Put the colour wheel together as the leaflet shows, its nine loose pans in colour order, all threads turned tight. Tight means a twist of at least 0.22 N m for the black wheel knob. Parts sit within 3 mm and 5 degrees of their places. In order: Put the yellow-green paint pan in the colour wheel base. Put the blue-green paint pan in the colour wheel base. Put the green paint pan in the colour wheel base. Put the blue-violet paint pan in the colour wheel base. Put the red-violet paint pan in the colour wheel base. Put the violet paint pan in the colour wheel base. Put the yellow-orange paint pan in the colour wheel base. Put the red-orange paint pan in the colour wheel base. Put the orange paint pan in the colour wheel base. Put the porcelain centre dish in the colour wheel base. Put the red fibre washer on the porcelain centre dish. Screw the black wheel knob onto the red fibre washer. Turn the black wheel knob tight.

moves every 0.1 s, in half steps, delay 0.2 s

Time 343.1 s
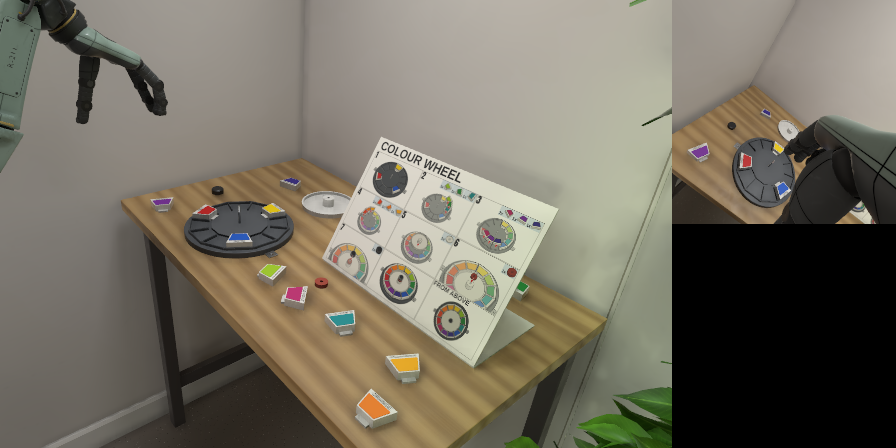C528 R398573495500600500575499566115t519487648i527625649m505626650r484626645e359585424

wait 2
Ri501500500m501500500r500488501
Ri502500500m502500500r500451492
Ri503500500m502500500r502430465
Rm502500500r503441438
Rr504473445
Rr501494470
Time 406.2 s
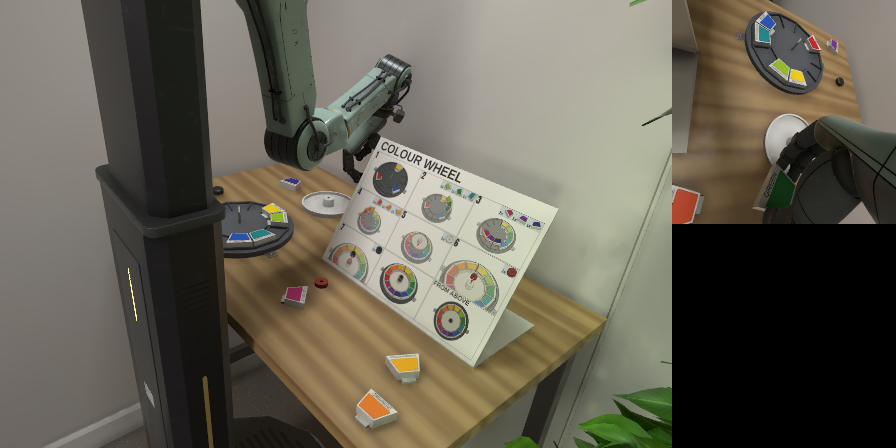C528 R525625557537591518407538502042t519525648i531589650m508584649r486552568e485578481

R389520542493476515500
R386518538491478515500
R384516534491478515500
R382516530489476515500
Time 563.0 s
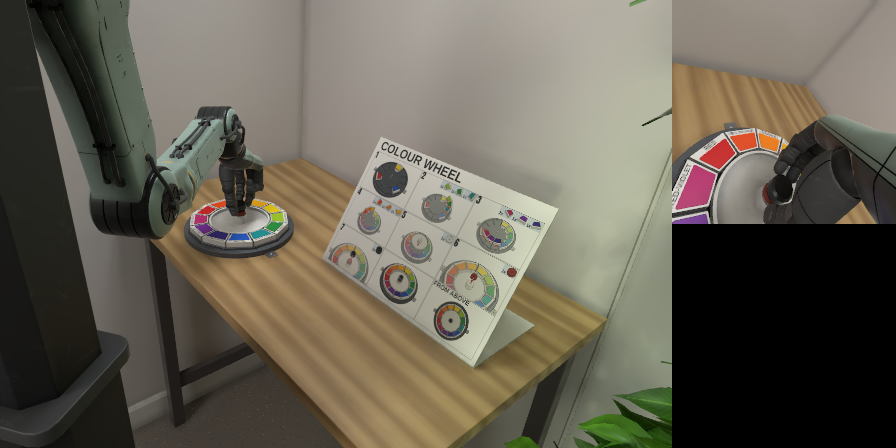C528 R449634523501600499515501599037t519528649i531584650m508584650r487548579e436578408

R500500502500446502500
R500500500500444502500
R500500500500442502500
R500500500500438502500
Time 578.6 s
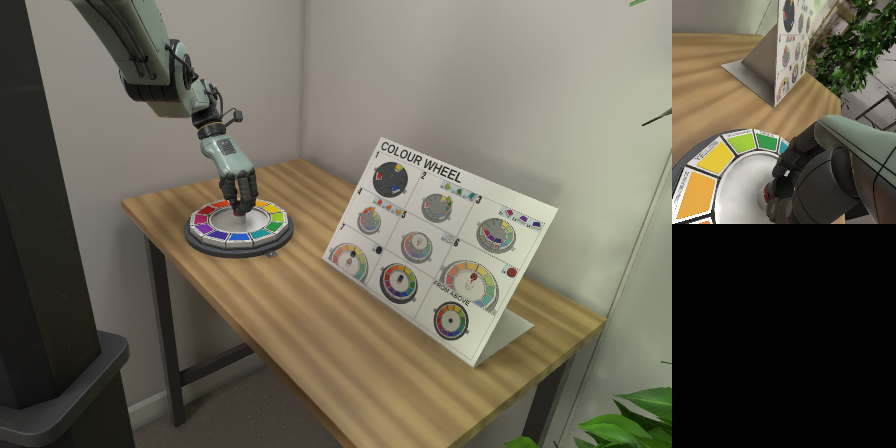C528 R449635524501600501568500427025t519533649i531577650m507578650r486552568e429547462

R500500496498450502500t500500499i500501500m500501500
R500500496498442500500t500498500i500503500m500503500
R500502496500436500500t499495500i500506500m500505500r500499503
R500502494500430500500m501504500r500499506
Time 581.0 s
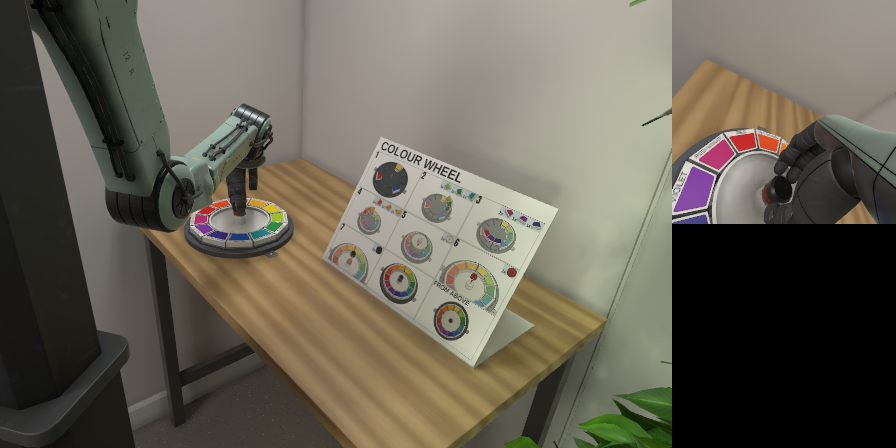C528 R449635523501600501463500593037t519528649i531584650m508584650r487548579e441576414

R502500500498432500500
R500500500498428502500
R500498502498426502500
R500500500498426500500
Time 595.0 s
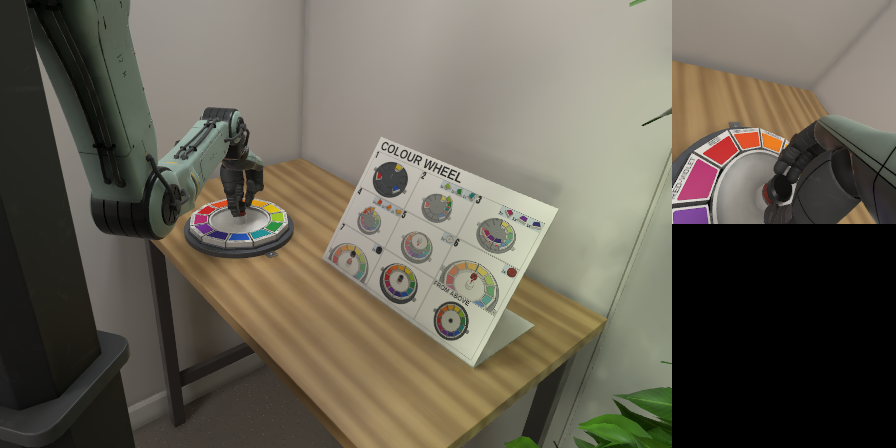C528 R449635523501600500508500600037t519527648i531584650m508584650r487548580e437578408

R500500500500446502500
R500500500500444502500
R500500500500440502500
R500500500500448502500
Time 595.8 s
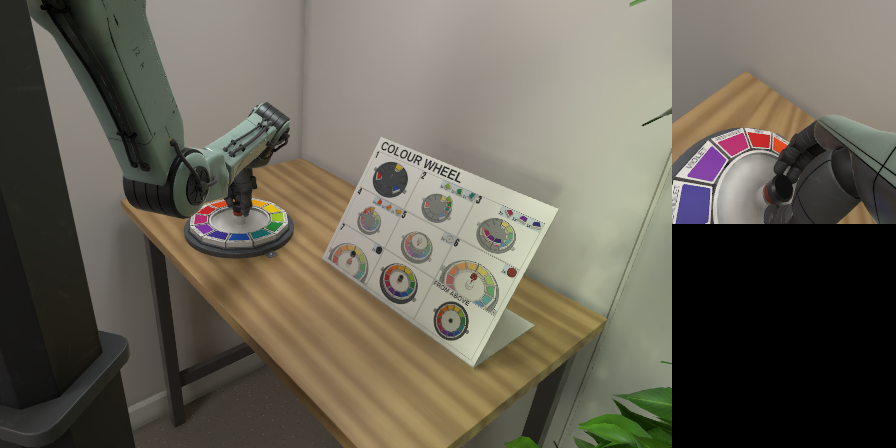C528 R449635523500600500445500584037t519527648i531584650m508584650r487548580e443575419

hold
R500500500500504500500m500499500
R500500500500508500500t500504500i500496500m500495500
R500500500500512498500
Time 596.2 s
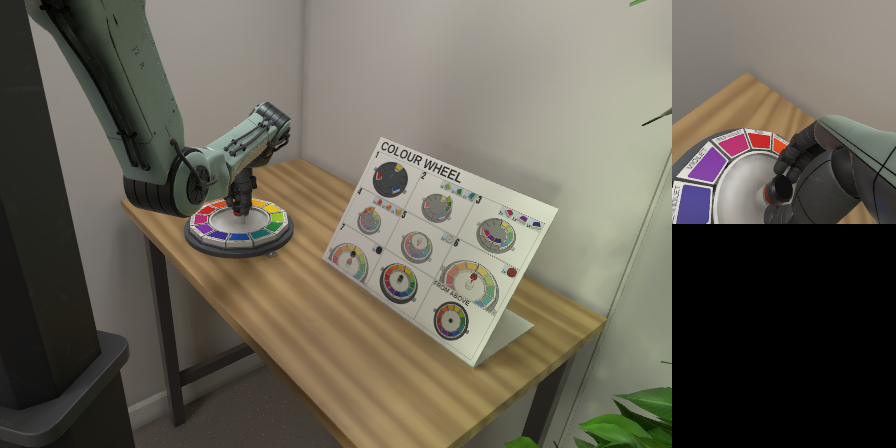C528 R449635523500600500446500584037t519527648i531584650m508584650r487548580e444575419

R500500500500520498500i500496500m500495500
R500500500500536500500t500503500i500495500m500495500
R500500500500552500500t500503500m500495500
R500500500502556500500t500499500i499500500m500499499
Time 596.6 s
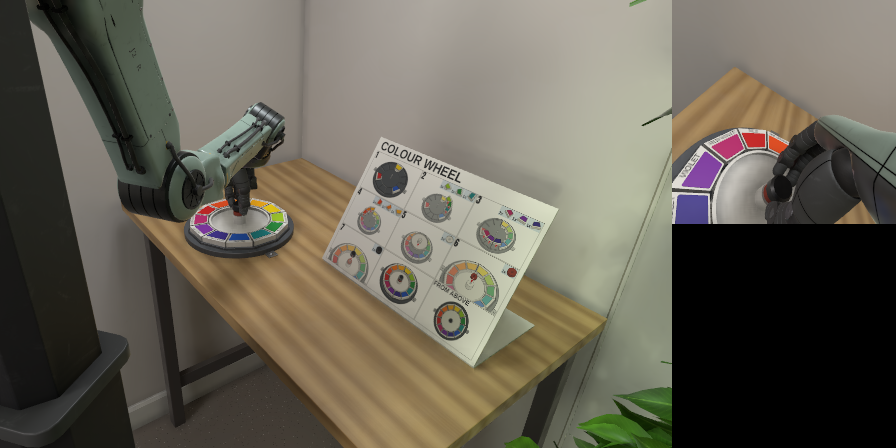C528 R449635523500600500461500592028t519531648i531579650m508578650r487548580e441576415

R500500498502554500500t502512497i498495498m500494497r500500498
R500500498500554498500t504524493i498490497m500488495r500500496
R500500500500554498500t504531490i498484495m499484493
R502500500500552498500t505529490r500500496
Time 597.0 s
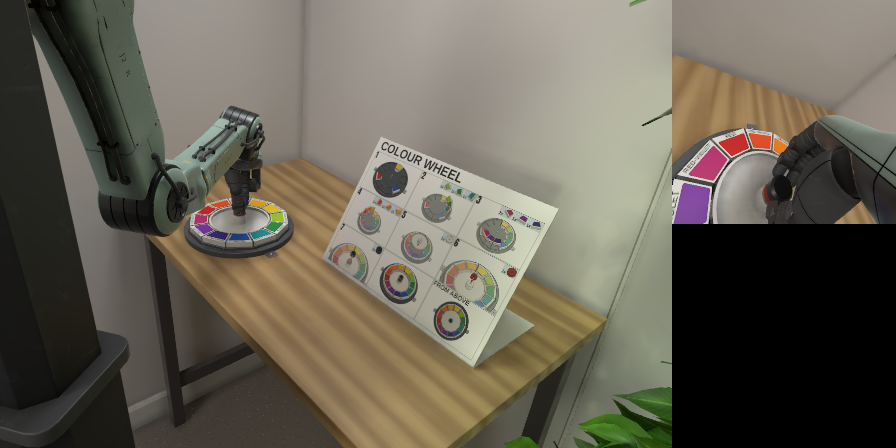C528 R449635523500600500503500600024t518534648i531578650m508577650r487548578e437578409

R502498500500554498500t506529490i497484495m499484493r500500497
R502498500500554500500t507529490m500485494r500500497
R502498500500556500500t508529490r500501497
R502500500500558498500t510529490r500501497
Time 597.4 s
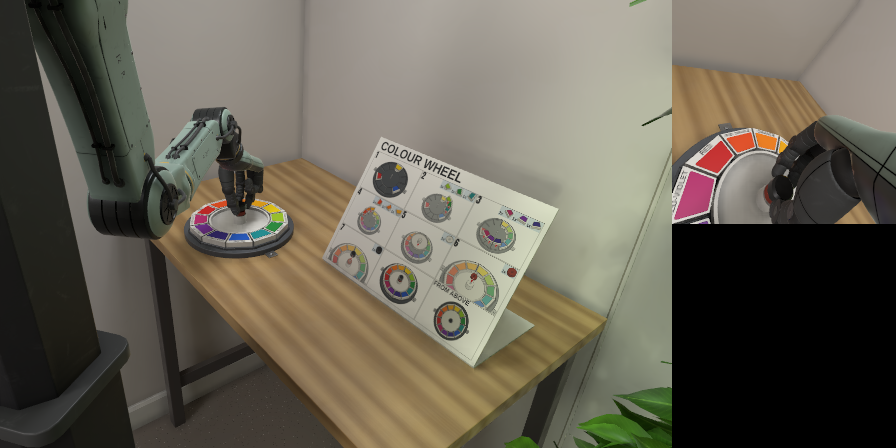C528 R449635523500600500541500591022t515535647i532576649m508576649r487548573e435578408

R502500500500560498500
R502500500500564500500t512530490r500501497
R500500500498570500500
R500500500498572500500
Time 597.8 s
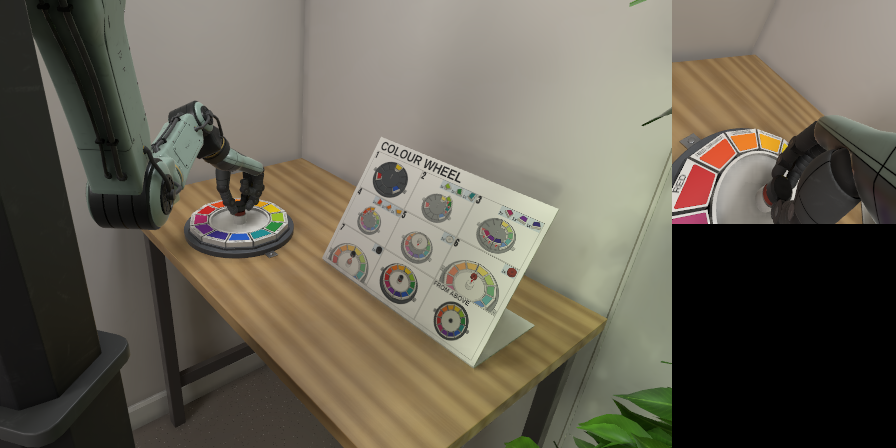C528 R449635523500600501573499569021t513535647i531575649m509575649r487549570e433577412

R500500502498572500500t515530490r500502499
R500498500498574500500
R500498500498574500500t518531490m498485494r500501499
R500500502498574500500
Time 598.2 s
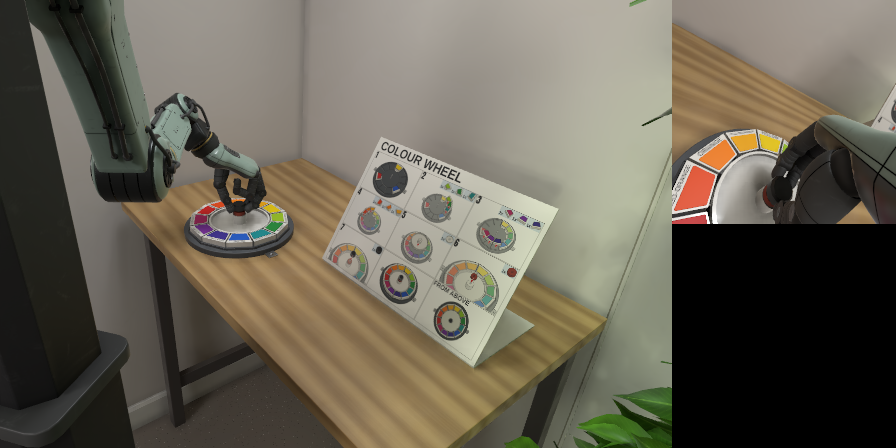C528 R449635523500600501599499515020t511535647i531574649m509575649r486552568e429571428

R500498504498574502500t520530489m499487494
R500498504498572502500t522530489i496485495m500489495
R500498504498568502500
R500498504498562502500t525530489
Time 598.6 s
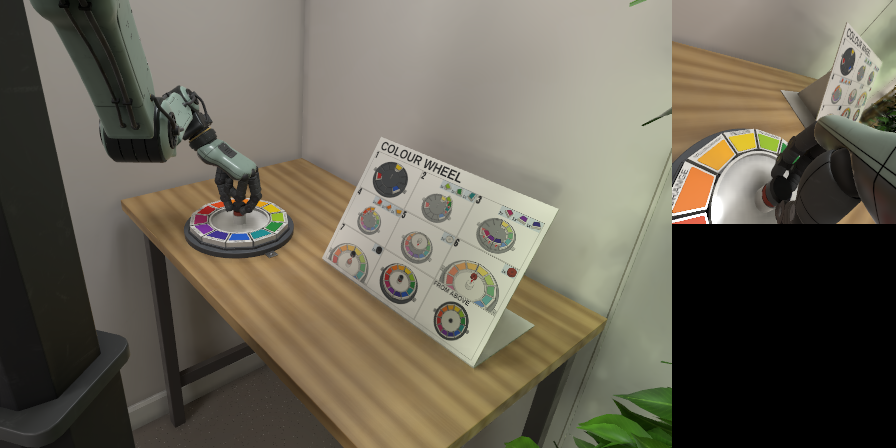C528 R449635523501600501593499463017t508537646i532574649m507572649r487552567e427561446

R502498504498540502500
R505496510500516502500t513526491i498486495
hold
hold
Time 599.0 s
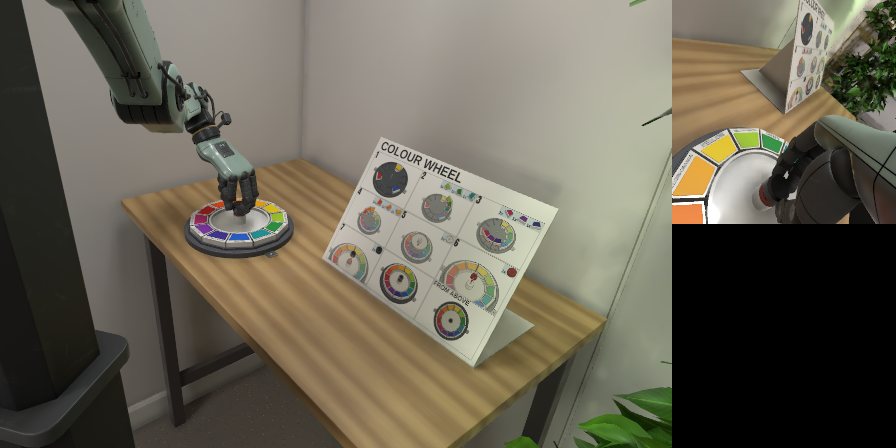C528 R448635522502600499578498438014t509539646i531576650m508569647r487552567e427553456

Rt508514497i498492498m500495498
Rt502501500i499500500m500499500
Rt502499500i500501500m500501500
Ri500501500
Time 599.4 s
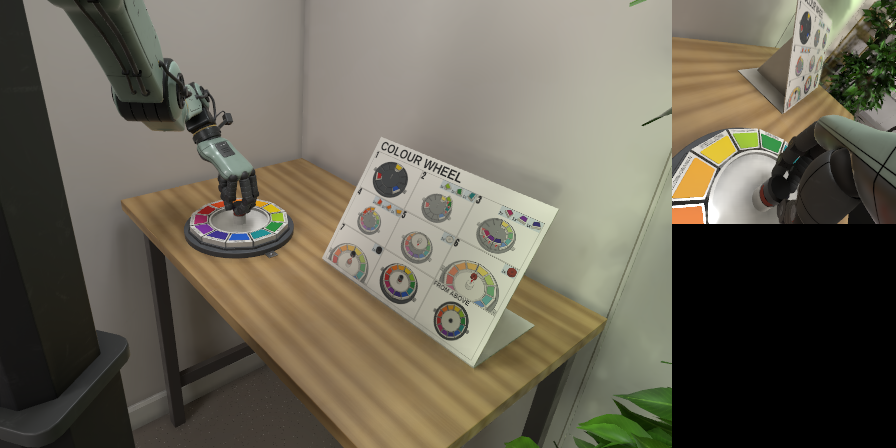C528 R449635522501600499578498437015t507538646i531575650m507570648r487552567e428552457

Rt503500500i500501500m500501499
Rt503500500i500502500
Rt504497501i500505500m500503500
Rt511492502i500508500m500511501r500498505
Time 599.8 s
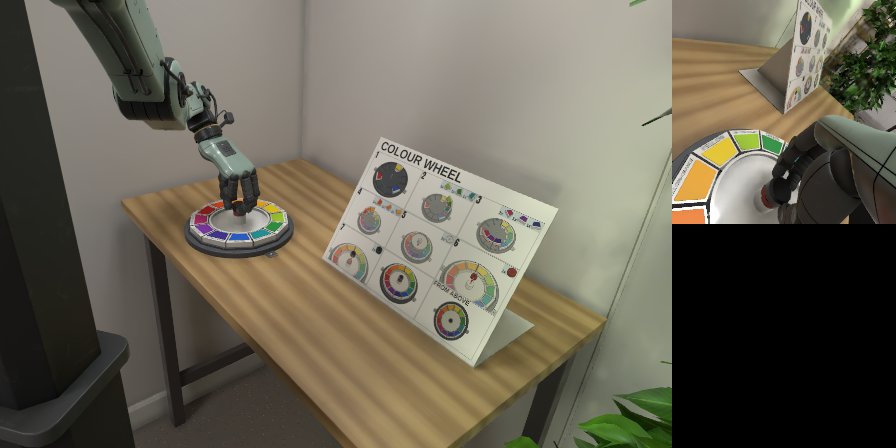C528 R449635523501600499578499437020t505536646i531577650m507572648r487552567e428552457

Rt513489502i500509500m501516501r500499506
Rt514489502i500505500m501514501r500499506
Rt506496501i500502500m501505501r500499507
Rt501501501
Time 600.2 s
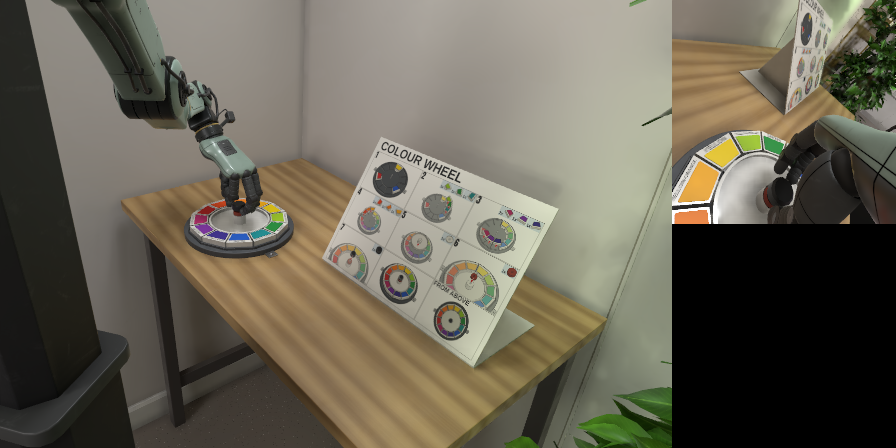C528 R450635523501600500578499437044t519524648i531587650m508588649r487550573e428552458

Rm500498500r500499505
hold
hold
R500496500t500497500i500504500m500503500
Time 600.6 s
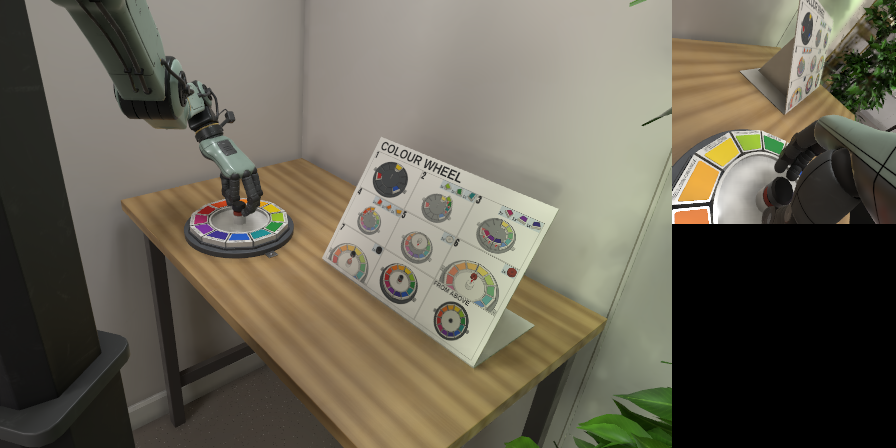C528 R449635523500600500578499437043t520525649i531587650m508588650r487549579e428552458

R500490500t500493500i500507500m500506500
R500484500t500490500i500510500m500509500
R500480502500498500500t500489500i500510500m500510500
R503470516502486500500
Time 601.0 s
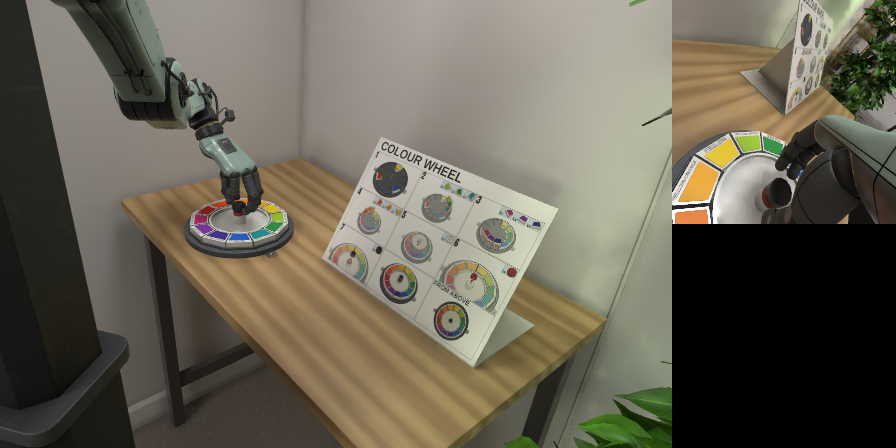C528 R449633523500600500578500437052t520521649i531592650m508592650r487549580e428552457

R508460531502470500500
R511464543502454498500
R511474545502444498500
R506478524502446498500
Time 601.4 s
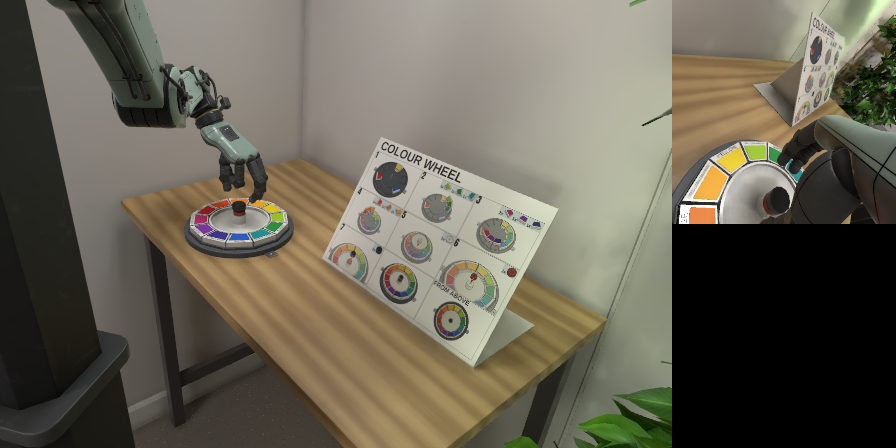C528 R451625530501600501589500455069t520512649i531600650m508600650r487549580e428555454

R500472498502452500500
R497470480502458500500
R493466464500464500500
R493462452498468500500
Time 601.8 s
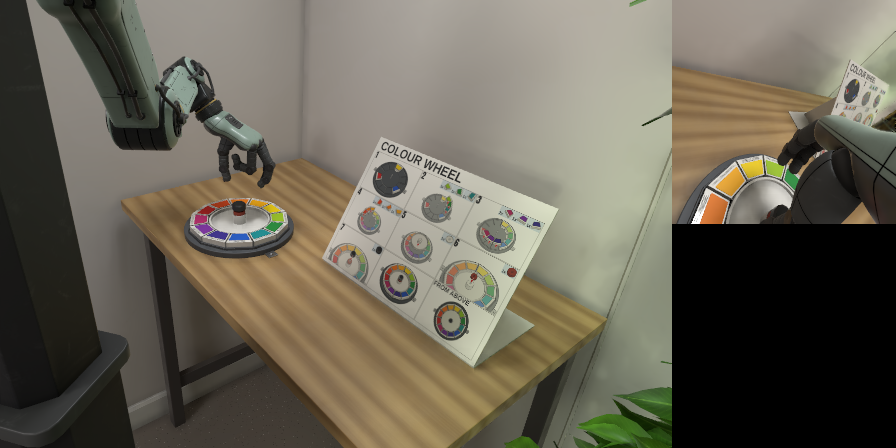C528 R451619531500600502600500491069t520512649i531600650m508600650r487549580e428563443

R490460449498466500500
R488460447498460500500
R490460449498456500500
R493466456498462500500
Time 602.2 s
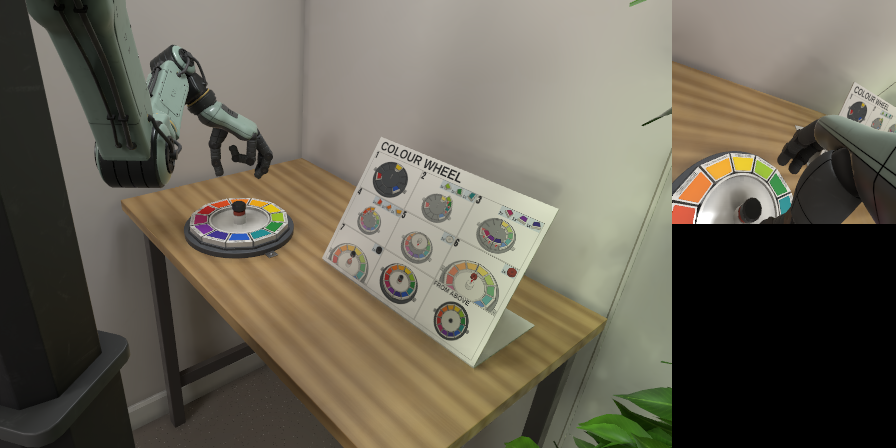C528 R449610521500600501598500519069t520512649i531600650m508600650r487549580e429572427

R496476466498474500500
R497488484500486500500
hold
hold
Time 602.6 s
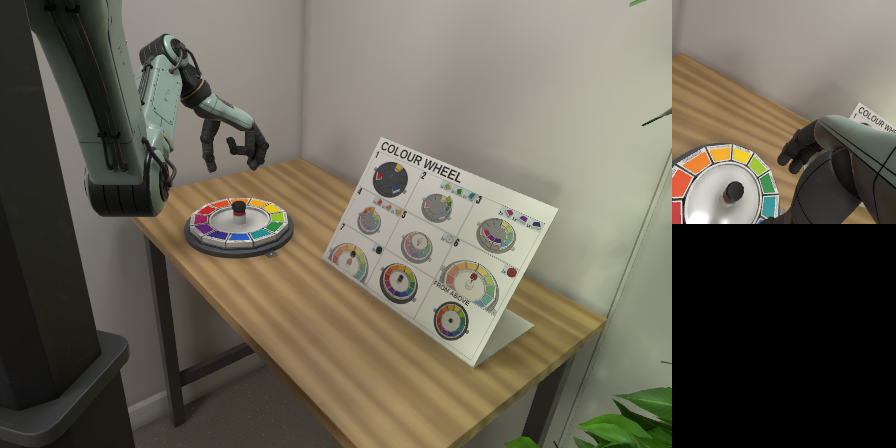C528 R448605513500600500592500538069t520512649i531600650m508600650r487549580e430576418

hold
R500500498
hold
hold
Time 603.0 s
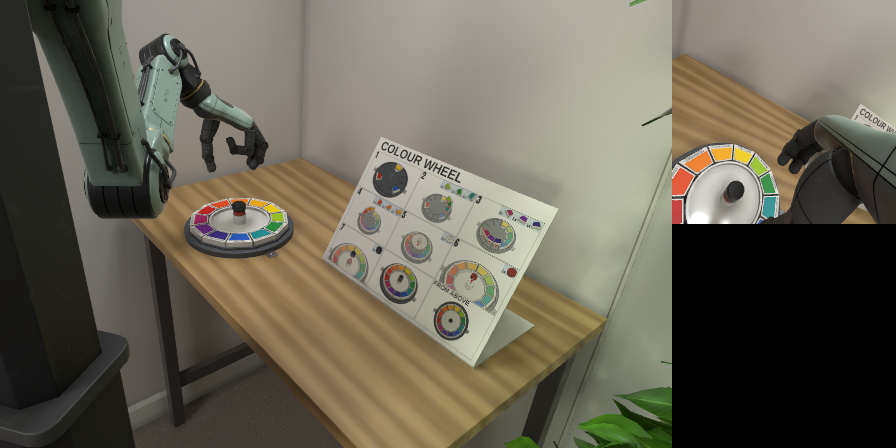C528 R448605513500600500592500539069t520512649i531600650m508600650r487549580e430576417

hold
hold
hold
hold
hold
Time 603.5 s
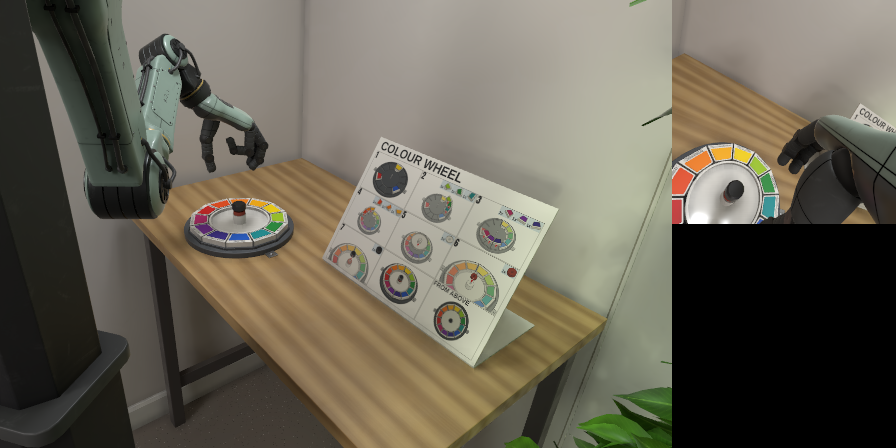C528 R448605513500600500592500539069t520512649i531600650m508600650r487549580e430576416

hold
hold
hold
hold
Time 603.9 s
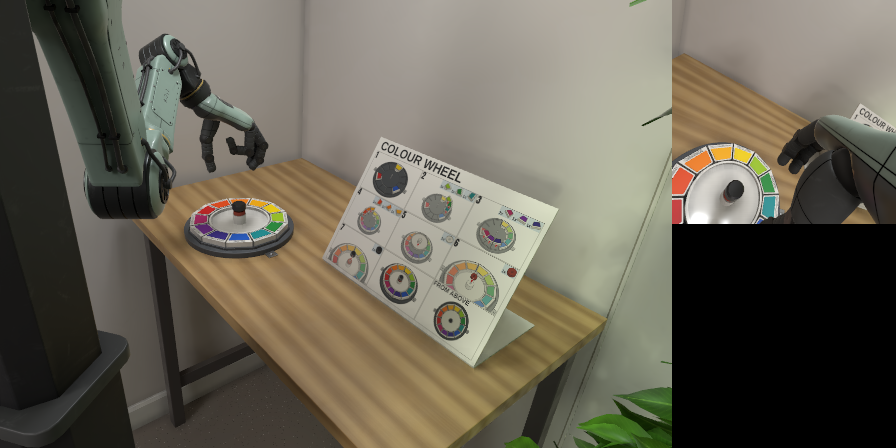C528 R448605513500600500592500539069t520512649i531600650m508600650r487549580e430576416

hold
hold
hold
hold
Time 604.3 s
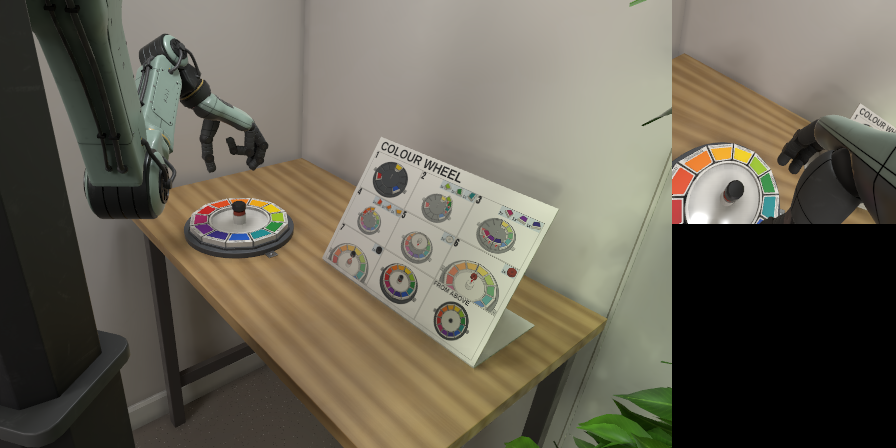C528 R448605513500600500592500539069t520512649i531600650m508600650r487549580e430576416

done
